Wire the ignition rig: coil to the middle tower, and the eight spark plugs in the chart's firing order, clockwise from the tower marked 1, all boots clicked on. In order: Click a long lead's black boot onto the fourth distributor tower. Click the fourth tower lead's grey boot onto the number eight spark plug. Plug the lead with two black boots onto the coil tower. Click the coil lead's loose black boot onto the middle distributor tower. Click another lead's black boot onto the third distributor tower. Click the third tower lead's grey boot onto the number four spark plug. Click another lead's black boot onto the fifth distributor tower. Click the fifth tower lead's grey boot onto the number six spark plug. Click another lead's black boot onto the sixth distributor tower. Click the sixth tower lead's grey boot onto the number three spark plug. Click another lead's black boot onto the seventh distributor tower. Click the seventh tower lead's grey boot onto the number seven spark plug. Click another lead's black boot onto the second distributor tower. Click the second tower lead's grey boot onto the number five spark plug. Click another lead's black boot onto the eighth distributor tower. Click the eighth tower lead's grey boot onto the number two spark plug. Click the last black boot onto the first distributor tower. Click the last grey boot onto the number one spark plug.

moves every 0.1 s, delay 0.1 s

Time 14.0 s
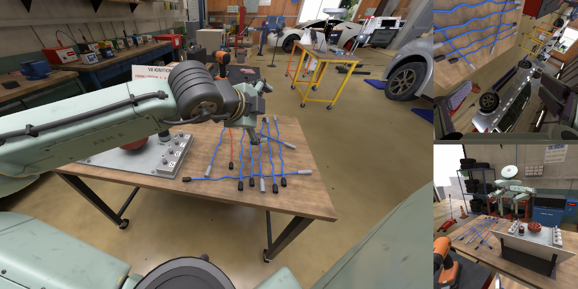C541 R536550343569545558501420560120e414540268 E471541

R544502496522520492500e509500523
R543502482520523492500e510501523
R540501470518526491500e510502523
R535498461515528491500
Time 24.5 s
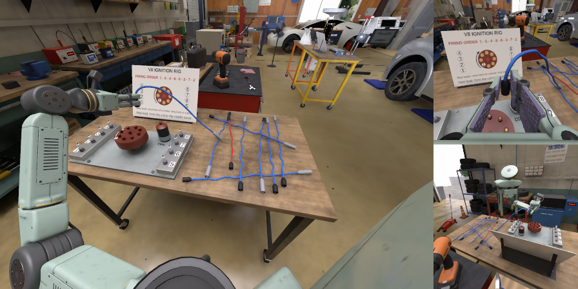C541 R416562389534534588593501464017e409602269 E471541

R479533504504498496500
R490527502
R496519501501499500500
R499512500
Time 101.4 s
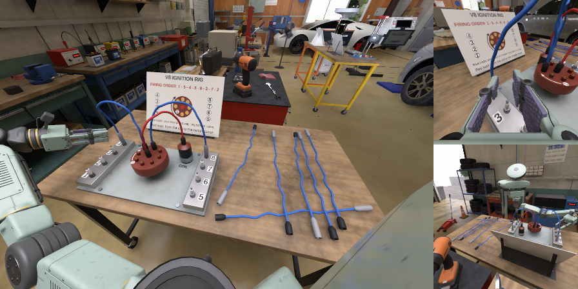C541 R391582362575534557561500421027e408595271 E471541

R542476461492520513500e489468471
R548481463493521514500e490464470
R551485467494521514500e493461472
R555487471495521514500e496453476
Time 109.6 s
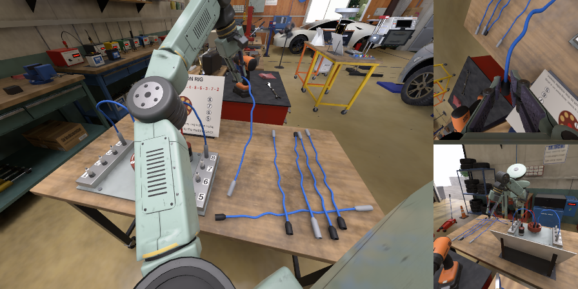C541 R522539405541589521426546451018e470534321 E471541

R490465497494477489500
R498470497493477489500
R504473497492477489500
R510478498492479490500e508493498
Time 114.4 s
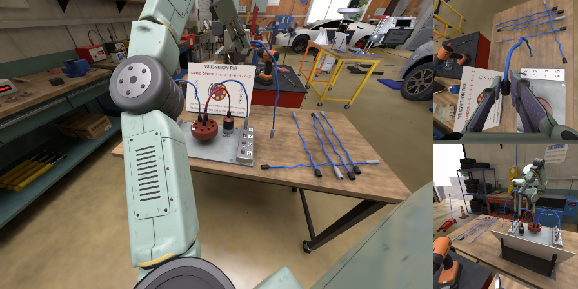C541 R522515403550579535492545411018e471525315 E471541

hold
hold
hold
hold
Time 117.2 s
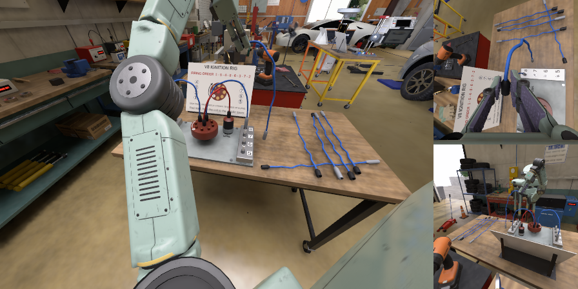C541 R522515403550579535492545411018e471525315 E471541

hold
hold
hold
hold
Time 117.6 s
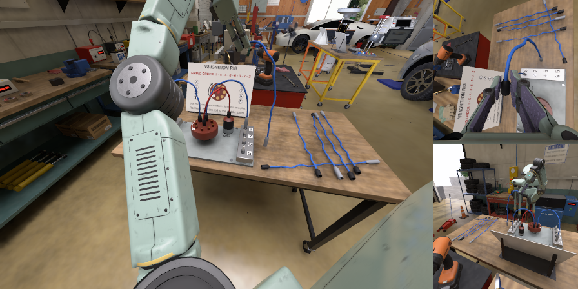C541 R522515403550579535492545411018e471525315 E471541

hold
hold
hold
hold
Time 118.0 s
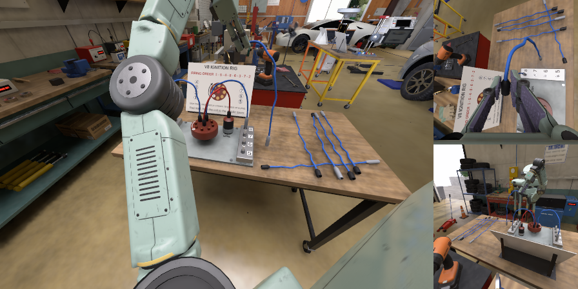C541 R522515403550579535492545411018e471525315 E471541

hold
hold
hold
hold
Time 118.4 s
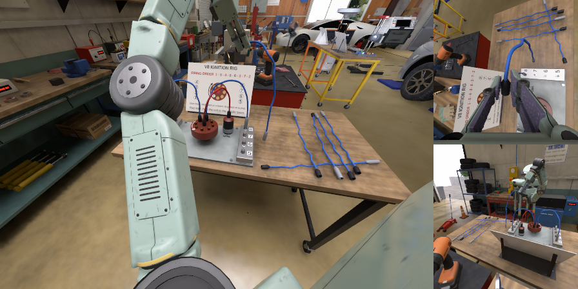C541 R522515403550579535492545411018e471525315 E471541

hold
R502502498499499497500
R504504495497496493500
R506510491495493488500e464520500
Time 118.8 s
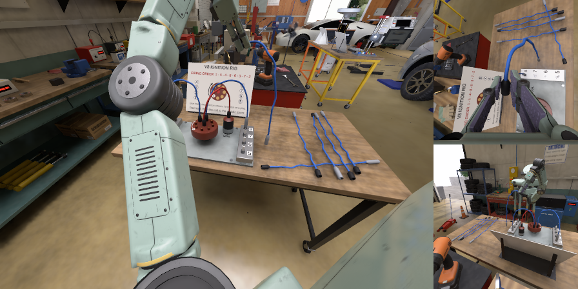C541 R522515402551579535493544411018e470525315 E471541

R508516487494490483500e451530498
R507523485495486480500
R505529484496484478500
R501535486497480478500
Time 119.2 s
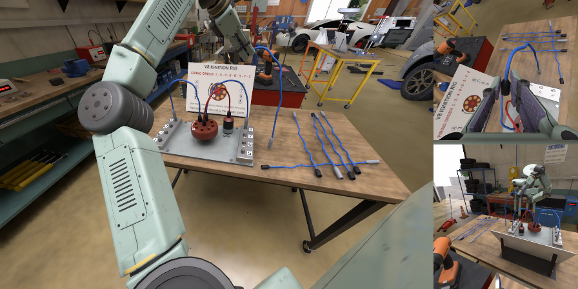C541 R525522398562568539517537409018e450536313 E471541

R496539489498477479500
R491541493500474481500
R485541497502472483500e464507461
R481537500502472486500e476494464
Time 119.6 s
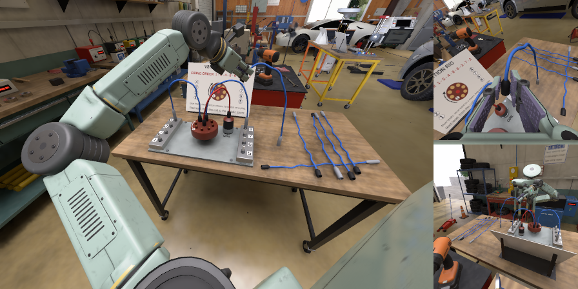C541 R524538393562549561557524422018e427549300 E471541

R480535502502472488500e486490473
R477532505503471490500e493500489
R473530508504468490500
R469528510506466490500
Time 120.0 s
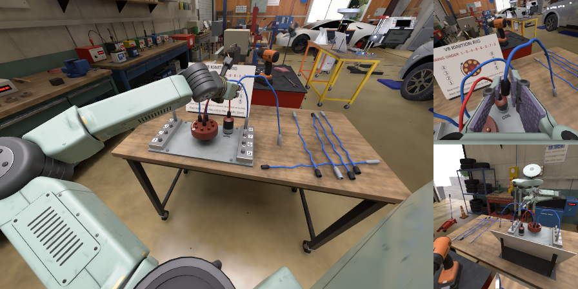C541 R515554394539536585588514454018e419548289 E471541

R467525512508465491500
R468525513508467493500
R471528512507471495500e517515528
R477529509506479497500e514512521
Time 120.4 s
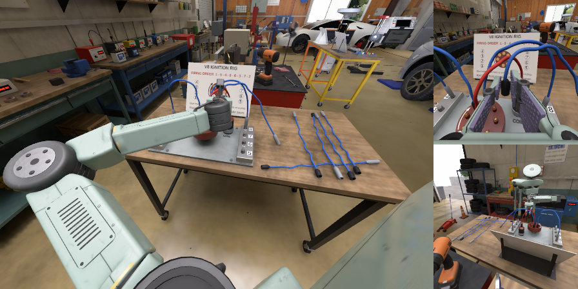C541 R501566398498524597600503502018e422557298 E471541

R486527505504487499500e510512515
R492522503501493499500e506514510
R497515501e502508504
R499508500e502504502
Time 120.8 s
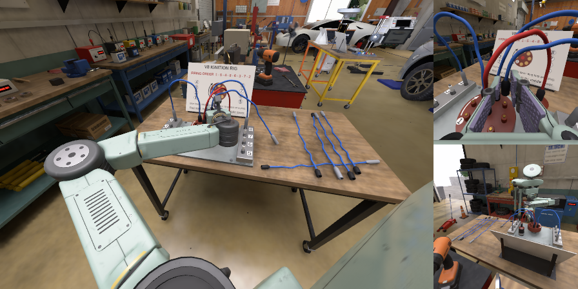C541 R495577401477518596597499523018e426563305 E471541

hold
hold
hold
hold
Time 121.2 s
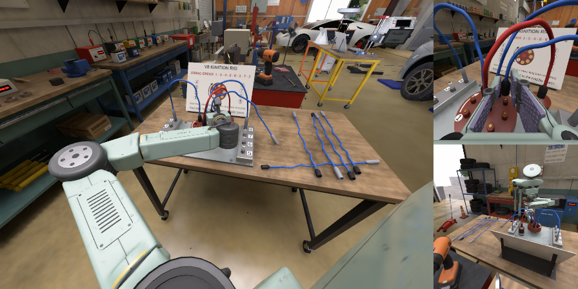C541 R494579401477519595597499524018e426564305 E471541

hold
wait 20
R500504500501500500500
R500507500502499499500
R501510500e501495501
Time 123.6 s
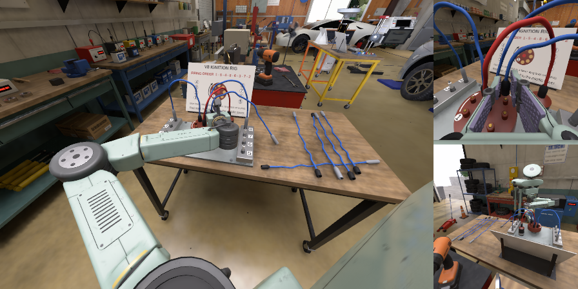C541 R494580401476518596597499524018e426564305 E471541

R501511500501500499500e503485500
R500509500e502487499
R499509500e501491499
R500509501499500499500e502496501
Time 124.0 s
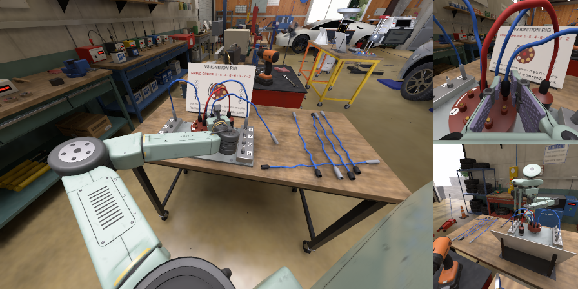C541 R494585401476516596597497525018e427561305 E471541

R500509501498500499500e502498501
R500510501e502496501
R500512500e503494501
R500512500e503494501
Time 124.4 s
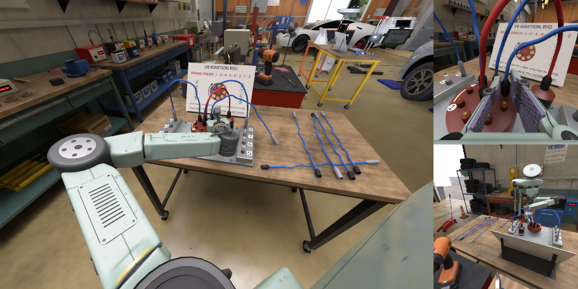C541 R495587401476517596597497525018e428559306 E471541

R500513501e502496501
hold
hold
R500507501
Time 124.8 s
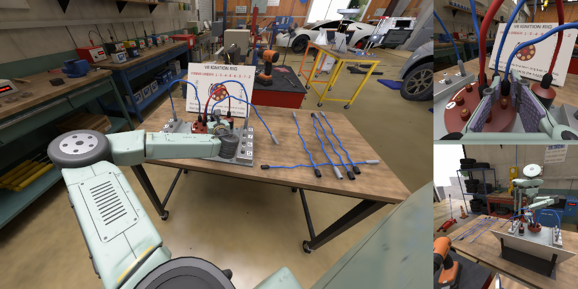C541 R495589401476516596597497525018e429556307 E471541

R500504500498500500500
R500501500e501495499
R500499500499500500500e501494499
R500498500e500496499
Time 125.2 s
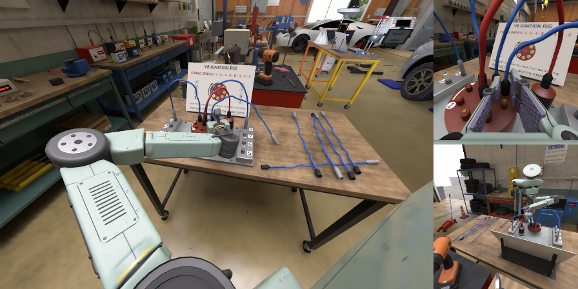C541 R495588401476517596597497525018e430555306 E471541

hold
hold
R500498500501500500510
R500498500501500500507
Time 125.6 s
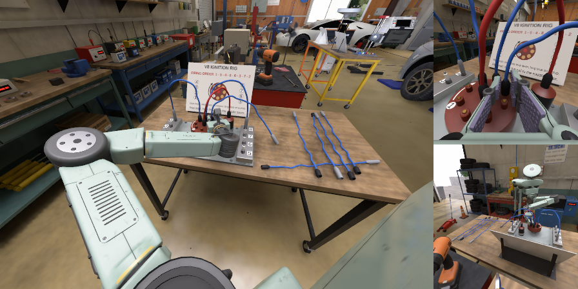C541 R495588401476517596597497525018e430554306 E471541

hold
hold
R500500498
R501499496
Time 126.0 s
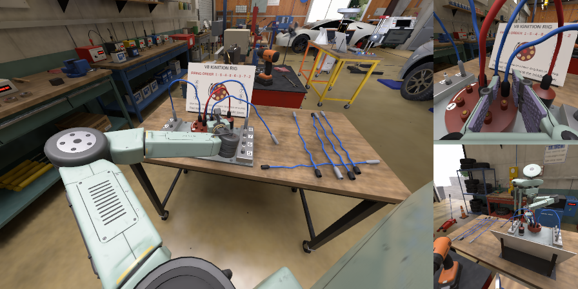C541 R495588401476516596597497525025e430555306 E471541

R502494492
R505488486
R511483480498498498500
R520480478496496496500e514487508
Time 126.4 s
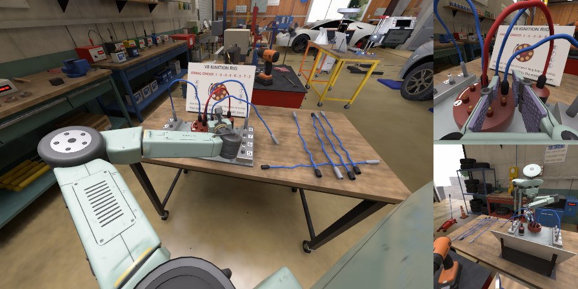C541 R496584396476517596597496525025e429553305 E471541

R533481480494494493500e527488520
R545486482492491489500e541496533
R552492485490489487500e552502539
R558497487488489486500e561498537
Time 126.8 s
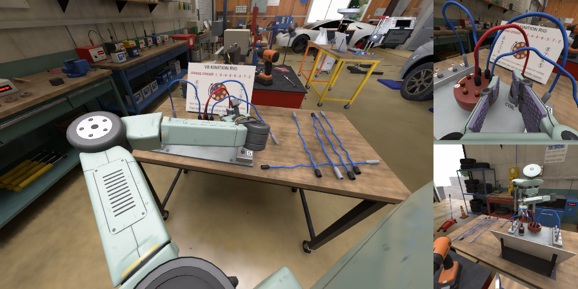C541 R512577388469530590592487536025e440549313 E471541

R560503490488489485500e564494530
R560507492489489485500e563494523
R558513494490490485500e559495516
R559517496490490484500e556499512
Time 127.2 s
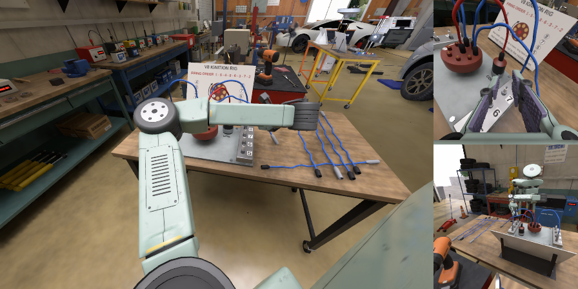C541 R538579384465553577580475554025e466548326 E471541

R556521498491491484500e550504509
R555525499492492484500
R551526499493493485500e539513505
R545525500494495486500e531507501
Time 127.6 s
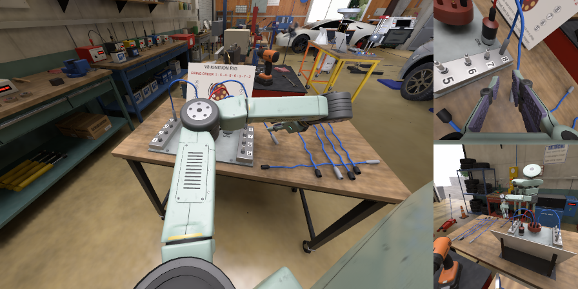C541 R564589383469570564564466569025e490550331 E471541

R535519501496496488500
R523514501498497491500
R513509500499499495500
R505504500
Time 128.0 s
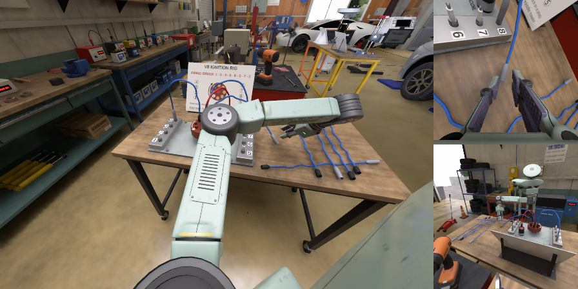C541 R577596383476578558554461575025e502554332 E471541

hold
hold
R499500501
hold
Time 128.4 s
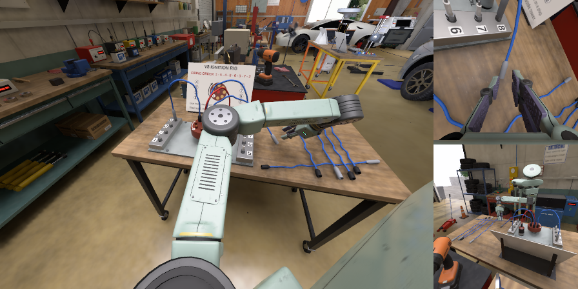C541 R578597383477578558554460575025e503554332 E471541

R500500501499500500508
R500501504495499503500
R499503508490498507500
R498505513486498511500
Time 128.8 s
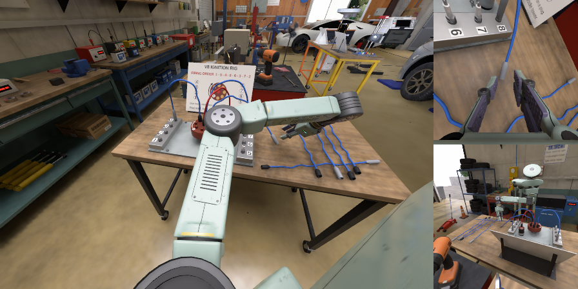C541 R578597384474580554554466577033e504555332 E471541

R497508517482498515500e546500489
R495512516484498513500e543502488
R493517514489498508500
R490521511494499504500
